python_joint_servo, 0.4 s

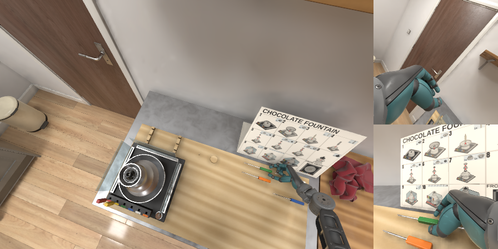R joints -38 27 20 87 107 -39 -37, 296 -432 33, 21 64 -74, 95 -31 -1, 14, tips 15 26 125, 15 67 126, 6 44 74, -10 40 66. L joints -50 4 87 127 124 -80 16, 158 491 467, 53 -77 -34, -82 -57 0, 14, tips 15 -32 124, 21 -61 125, 4 -61 125, -13 -61 122. Torso joints 531. Base. Head 0 68. Camera 217 0 869, 37 0 -93, 0 -100 0
right.servo_j([-0.661, 0.477, 0.345, 1.511, 1.867, -0.676, -0.645])
right.gripper.move(0.014)
right.move_thumb(0.015, 0.026, 0.125)
right.move_index(0.015, 0.067, 0.126)
right.move_middle(0.006, 0.044, 0.074)
right.move_ring(-0.010, 0.040, 0.066)
left.servo_j([-0.868, 0.072, 1.524, 2.224, 2.164, -1.398, 0.280])
left.gripper.move(0.014)
left.move_thumb(0.015, -0.032, 0.124)
left.move_index(0.021, -0.061, 0.125)
left.move_middle(0.004, -0.061, 0.125)
left.move_ring(-0.013, -0.061, 0.122)
torso.move(0.531)
base.move(0.000, 0.000, 0.000)
head.move(0.000, 1.190)

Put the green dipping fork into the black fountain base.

right.servo_j([-0.646, 0.472, 0.340, 1.488, 1.868, -0.682, -0.659])
right.move_ring(-0.010, 0.040, 0.065)
